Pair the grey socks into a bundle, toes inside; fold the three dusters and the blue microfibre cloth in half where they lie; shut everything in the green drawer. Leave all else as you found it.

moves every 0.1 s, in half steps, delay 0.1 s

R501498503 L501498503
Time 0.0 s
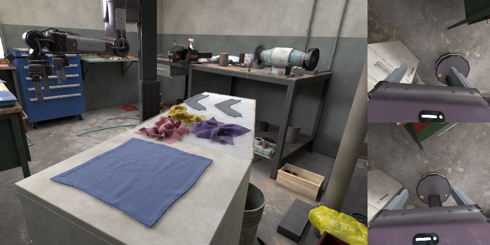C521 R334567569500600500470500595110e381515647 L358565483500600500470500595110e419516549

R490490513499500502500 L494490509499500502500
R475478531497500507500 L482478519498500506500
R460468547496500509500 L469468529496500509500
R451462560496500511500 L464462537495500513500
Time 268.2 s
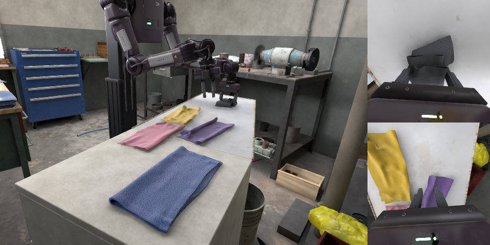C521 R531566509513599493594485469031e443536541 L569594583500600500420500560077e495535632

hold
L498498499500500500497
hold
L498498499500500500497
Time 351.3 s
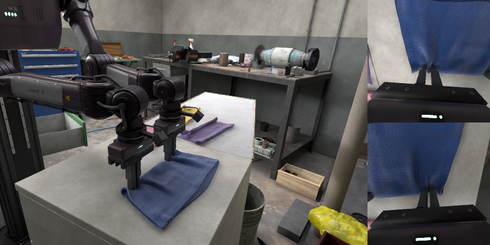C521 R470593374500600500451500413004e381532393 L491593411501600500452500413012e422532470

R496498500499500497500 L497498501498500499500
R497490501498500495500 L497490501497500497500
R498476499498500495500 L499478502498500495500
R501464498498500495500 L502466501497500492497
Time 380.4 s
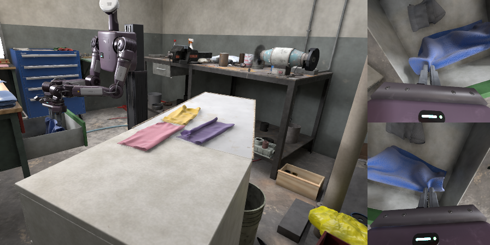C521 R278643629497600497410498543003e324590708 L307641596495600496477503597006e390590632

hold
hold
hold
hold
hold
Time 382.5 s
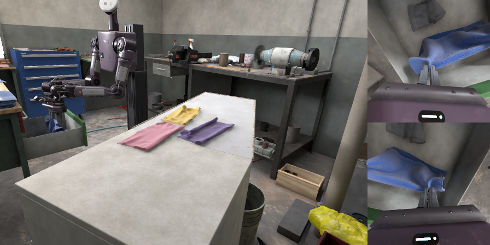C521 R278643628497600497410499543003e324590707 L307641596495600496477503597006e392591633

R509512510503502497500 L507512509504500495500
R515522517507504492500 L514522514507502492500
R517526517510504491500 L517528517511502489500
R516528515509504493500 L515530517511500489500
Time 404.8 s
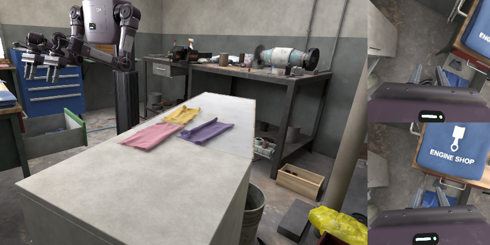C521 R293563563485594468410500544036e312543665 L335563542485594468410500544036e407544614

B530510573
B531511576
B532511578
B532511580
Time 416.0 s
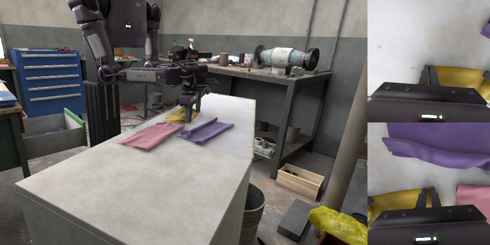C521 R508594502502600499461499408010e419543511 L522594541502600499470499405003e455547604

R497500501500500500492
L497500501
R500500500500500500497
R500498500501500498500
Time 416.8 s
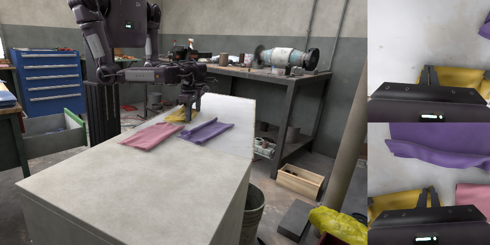C521 R508592502506600496460499408009e417544510 L522592541506600497469499405003e454547605

R498462499494502489500 L504462500495504490500
R501460498494502489500 L504460500495504490500
R500458500495502490500 L505458498495504490500
R500458500495502490500 L506458496495504490500
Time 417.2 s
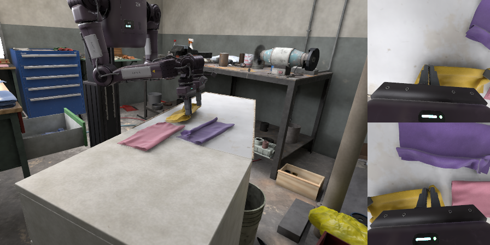C521 R508584501514599492459499409009e414545509 L523584541514599492466497406003e453547608

R500460500495502490500 L506458496496504488500
R501460498494502489500 L506460496494504487500
R503460497494502489500 L509460495494504487500
R504458495496502488500 L509458493496504488500
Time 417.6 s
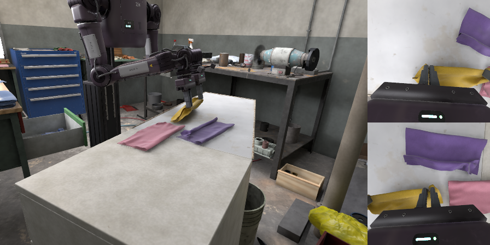C521 R509575501522597488457498410009e411545508 L525575540522597488462497407003e454547610

R504456495496502488500 L512456492496504488500
R506456496494504489500 L514456492494504487500
R509456495494504489500 L514458492494504487500
R507458492494502487500e508498490 L514458492496504488500
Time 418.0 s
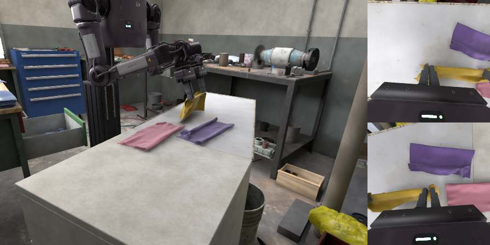C521 R510565500530594483455498411009e411545506 L528566538531594483459497409003e457547611

R507460492494502487500e506498490 L514458491496506488500
R509460493496502488500 L515460489495506490500
R508464490495502490500 L514464486495504490500
R508464486495502491500 L513464484495502490500
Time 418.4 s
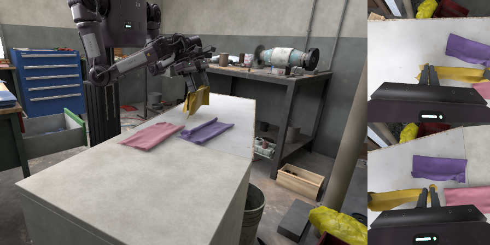C521 R513557498538590479454499411009e412545503 L531557536538590479456498410003e460547611

R507466481497502492500 L512466481497502490500
R507466477497500492500 L512466475497502492500
R508468473497500492500 L512468470497504492500
R508470469497502492500 L511468468497504492500
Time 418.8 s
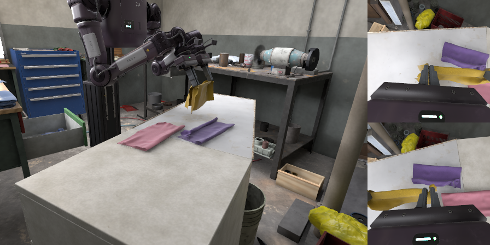C521 R515550494543587476453499412009e413544501 L534550531543587476454499411003e465546609

R507470466497502492500 L509470465497502490500
R507472466497502492500 L509472467498502493500
R505482481 L505482481500502496500
R500492494499500497500
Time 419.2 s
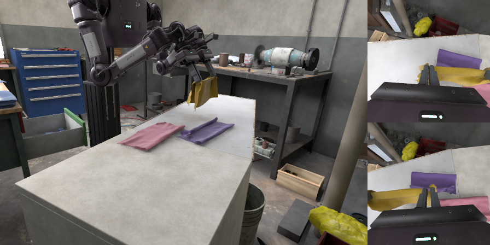C521 R517544487548584474452500412009e415544500 L537544523548584474452500412003e473543606

hold
hold
hold
hold
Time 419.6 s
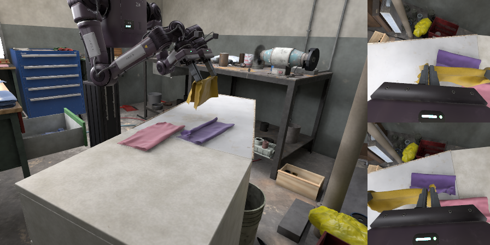C521 R517543486548583474452500412009e415544499 L537543523548584474452500412003e473543605

B500501500
B500508500
B499520501
B498534502
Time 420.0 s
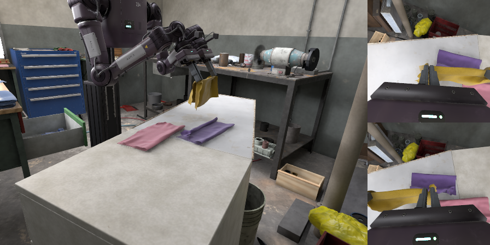C521 R517544487549583474452501412009e416544500 L537543524548584474452501412003e474543606

B497545503
B496552504
B496554504
B497552503
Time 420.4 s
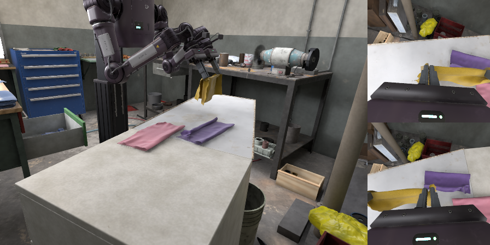C521 R527543509549583474453500412009e424543517 L547544546548584474453500412003e481543624

B498544502
B498533502
B499520501
hold
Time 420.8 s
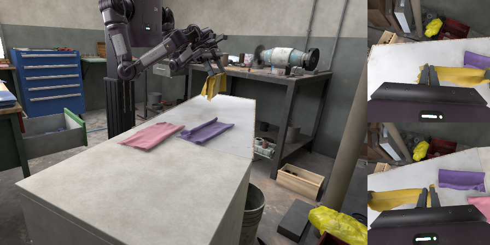C521 R536543526548584474453500411009e433544535 L555544563548584474454500411003e489543642

B499499496
B496497491
B493498485
B491498479
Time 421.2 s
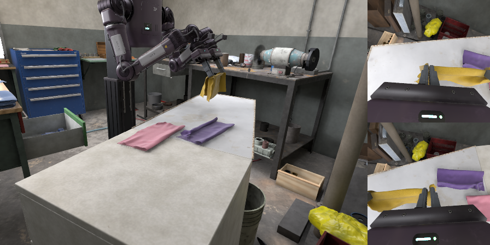C521 R533544523548584474452500412009e432544537 L553544560548584474452500412003e490543643

B489497473
B487496468
B485495463
B483494457
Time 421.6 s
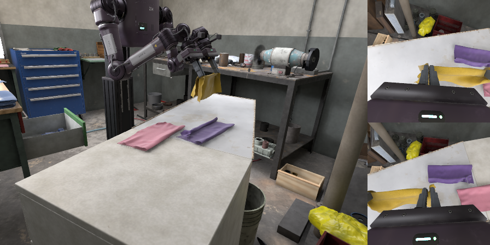C521 R517543514545584469443500418009e418544538 L541544549545584469443500418003e487543637

B480494452
B478493448
B477493443
B475493439
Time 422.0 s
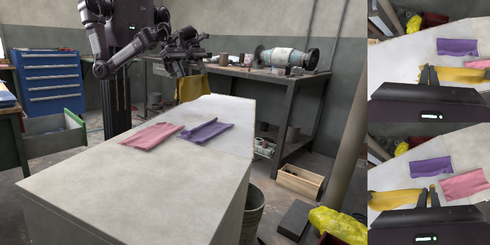C521 R495543504541583463432500426009e403544541 L524543535540584463432500426003e483543631

B473492435
B472491432
B471491428
B469491425
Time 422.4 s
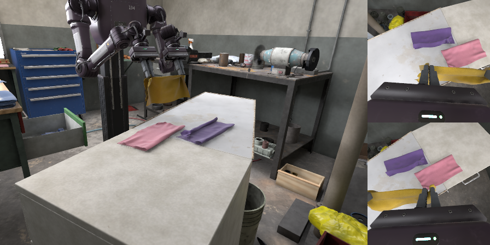C521 R461543495532584455419500442009e378544549 L495544519532584456419500442003e474543622

B468491423
B467491421
B467491419
B466491418
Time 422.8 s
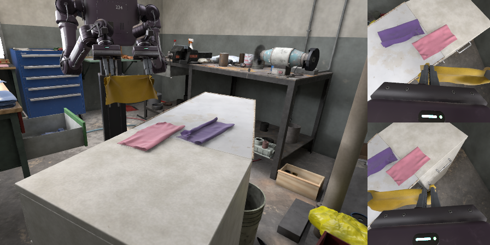C521 R418543493521584449407500463009e351544565 L457543509521584449407500463003e462543614

B466490417
B465490416
B465490416
B465491416
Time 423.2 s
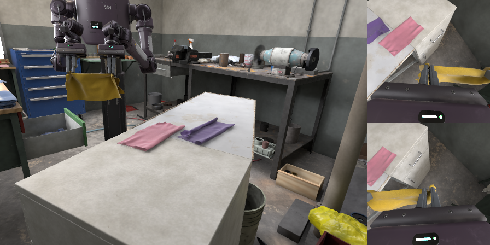C521 R374544503507584445401500488009e328544590 L415544508507584446401500488003e447543608

B466491417
B466491418
B467490420
B468490421
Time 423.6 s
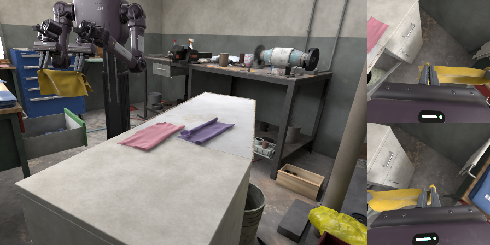C521 R334543523493584445401500513009e311544619 L376544518493584446401500513003e432543606

B469491423
B469492426
B470492429
B472492432
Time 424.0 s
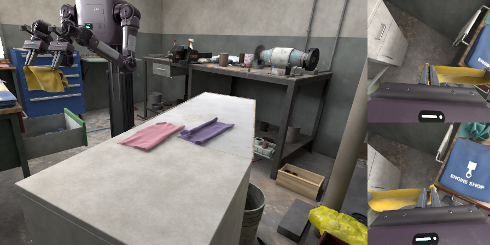C521 R303544550480584449407500536009e303544649 L342544535481584449407500536003e417543608

B474492436
B476492440
B477493445
B479494449
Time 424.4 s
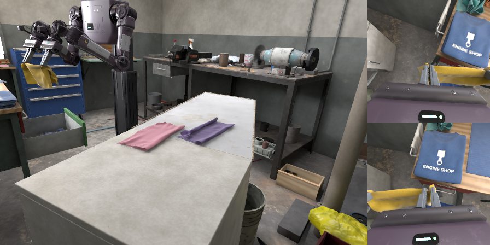C521 R282543578471583453415500553009e302544675 L318543555471584454415500553003e405543613

B481494453
B483494458
B485495464
B488496470
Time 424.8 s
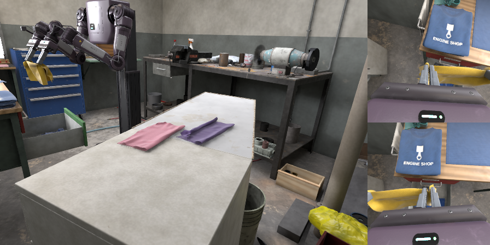C521 R271543602464583458424500566009e305544698 L302543574464584458424500566003e396543619

B490497475
B492497480
B494498486
B497499492
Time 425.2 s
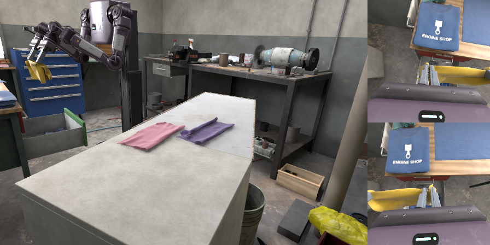C521 R267543611462583461429500570009e307544705 L297544582462584461429500570003e393543621

hold
hold
hold
hold
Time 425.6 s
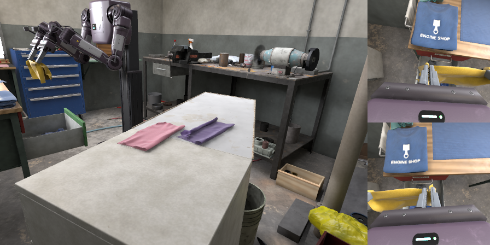C521 R266544613461584461429500571009e307544707 L296544583462584461429500571003e393543621

hold
hold
hold
hold
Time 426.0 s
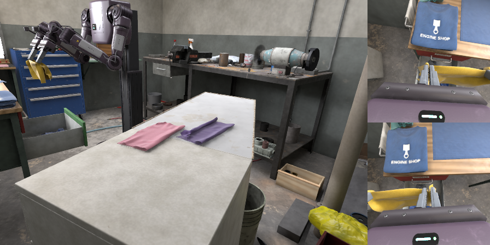C521 R266543613461583461429500571009e307544707 L296543583461584461429500571003e393543621

hold
hold
hold
hold
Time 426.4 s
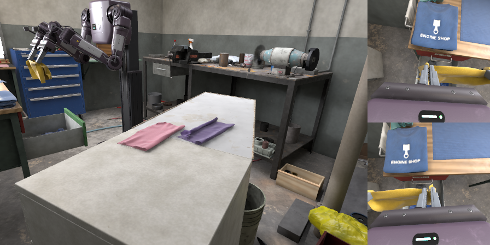C521 R266543613461583461429500571009e307544707 L296544583462584461429500571003e393543621

hold
hold
hold
hold
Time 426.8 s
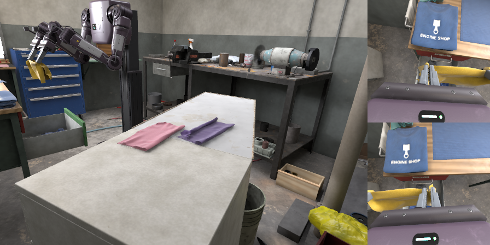C521 R266543613461583461429500571009e307544707 L296543583462584461429500571003e393543621

hold
hold
hold
R501500503 L501500503
R501506503e499508497 L501506503e498508499
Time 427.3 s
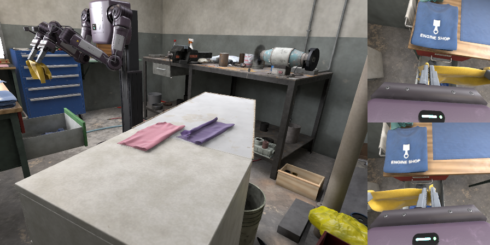C521 R266543613461583461429500571009e307544707 L296544583462584461429500571003e393543621

R502518501e499520497 L502518501e496520499
R502530501e499532497 L502530501e496532500
R502540501e498538499 L502540501e498538499
R501548503e495540502 L501548503e503540499
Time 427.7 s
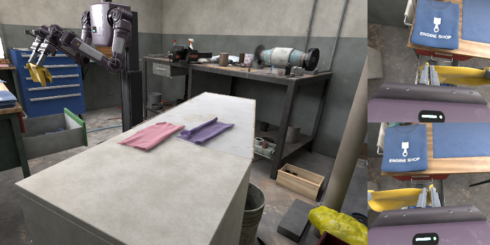C521 R266549613461583461429500571009e307548707 L296549583462584461429500571003e393547621

R501548503e493540506 L501548503e503540497
R501542503e497540501 L501542503e501540498
R501538503e499540497 L502538501e496540499
R502538501e499540497 L502538501e496540500
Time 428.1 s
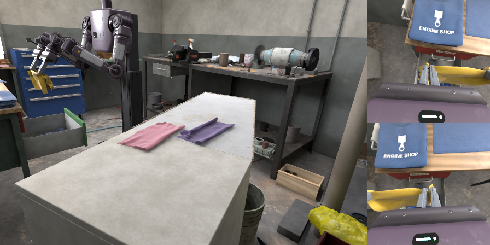C521 R266559613461583461429500571009e306557708 L296560583462584461429500571003e394556621

R502540501e497540497 L502540501e496540500
R499536502e500540496 L501538503e496540500
R499536502e500540496 L501536503e496540500
R502538501e499540497 L501538503e496540499
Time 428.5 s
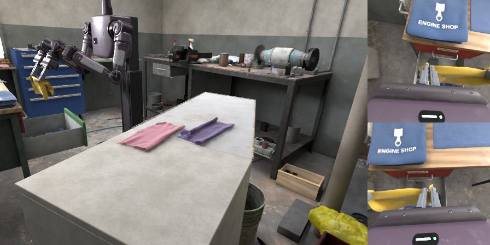C521 R266568613461583461429500571009e306566708 L296569583462584461429500571003e394566621

R502540501e499540497 L502540501e496540499
R501538503e499540497 L502538501e496540499
R501538503e499540497 L502538501e496540500
R502540501e499540497 L501538503e496540500
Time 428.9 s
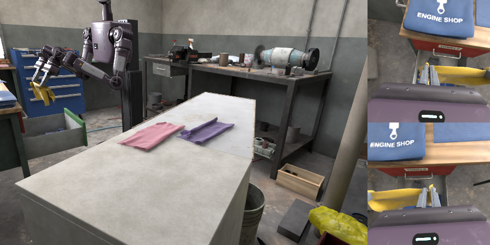C521 R266577613461583461429500571009e306575708 L296578583462584461429500571003e394575621

R502540501e499540497 L501540503e498540499
R501540503e499540497 L502540501e498540499
R501536503e501540496 L502536501e496540500
R502526501e504540489 L499526502e488540502
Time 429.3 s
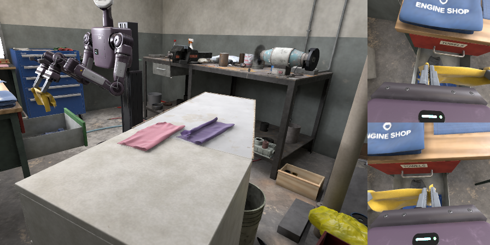C521 R266587613461583461429500571009e306584708 L296587583462584461429500571003e394584621

R502514501e503526488 L499514502e489526500
L502504501e496510500
hold
hold
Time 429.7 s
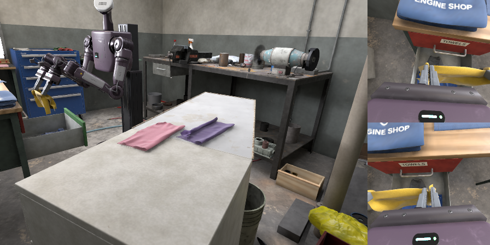C521 R266589613461583461429500571009e307590706 L296589583461584461429500571003e392590621

hold
hold
R512520518503502497500 L511520515503502497500
R525540535504502495500 L521540530504504495500
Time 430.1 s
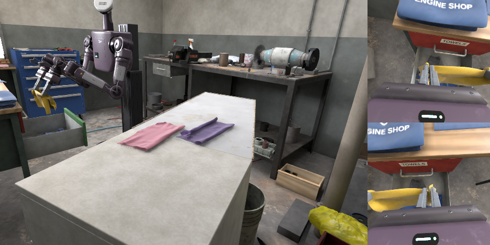C521 R267590613461584461429500571009e307590706 L296590583462584461429500571003e393589621

R529546541504502495500 L524546537504504495500
R526544538507504494500 L523544535507502494500
R525546535507504492500 L522544530507502494500
R525544534507504494500 L521544530507504494500
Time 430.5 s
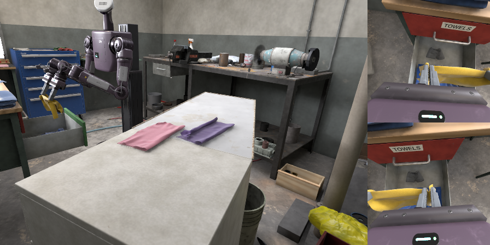C521 R273600621464587466431500573009e311592715 L301600591465587466431500572003e399591624

R526542532507504494500 L521542528507504494500
R525540529507502494500 L521540528505504493500
R524540527507502494500 L522540526505504493500
R523540524505504493500 L522540521507504494500
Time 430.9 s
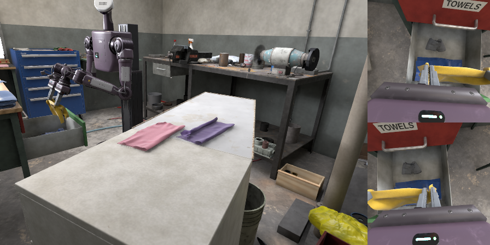C521 R278610628468590471433500574009e313593723 L306610597468590471433501574003e405592628

R522538521505502493500 L521538519507502494500
R520536521507500494500 L521536519507500494500
R521536519507500492500 L521536519505500493500
R521536519507500492500 L519536518505500493500
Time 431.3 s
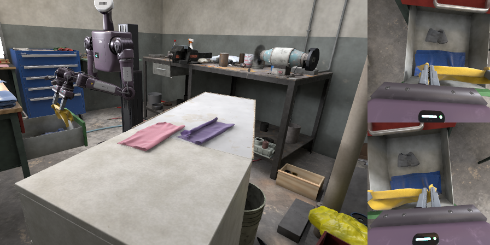C521 R283618632472593476434500575009e315592728 L311618601472593476434500575003e410593632

R519534518505500493500 L519534516507500494500
R517534517505500493500 L519534518507500494500
R518534515507500494500 L517532517507500492500
R516532515507500494500 L516532515506500491500
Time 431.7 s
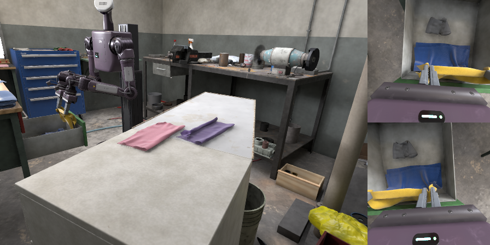C521 R287626636477595480434500575009e318593731 L315626604477595480434500575003e413593634

R514530514507500494500 L515530512505500493500
R513528511505500493500 L515528512507500494500
R508516507504500495500 L510516508
R503504503 L503504503
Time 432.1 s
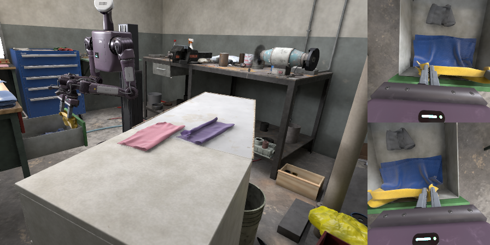C521 R290633638482597484434500575009e320593732 L318633607482597485434500575003e413593637

hold
hold
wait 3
R502500501 L502502501
R500508500 L500508500501500498500
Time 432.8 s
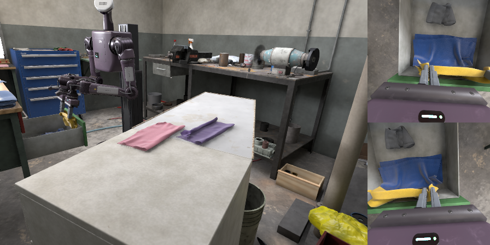C521 R290633638483597485434500575009e321593732 L318633607482597484434500575003e413593637

R498516499503500497500 L498516499503500497500
R496520499 L496518499503500497500
R496518494501500496500 L495518496503500497500
R492516493501500496500 L492516493501500496500
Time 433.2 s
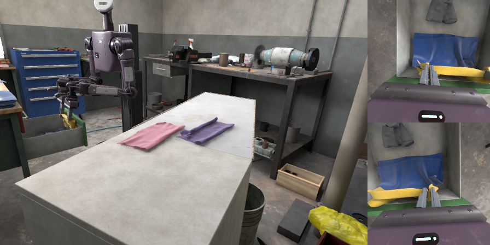C521 R289636638484598486434500575009e321593731 L317636607484598486434500575003e412593638

R487514489503500497500 L489516489501500496500
R482512485 L483514483
R479512481503500499500 L479512481503502499500
R478514480503500497500 L478512480503500497500
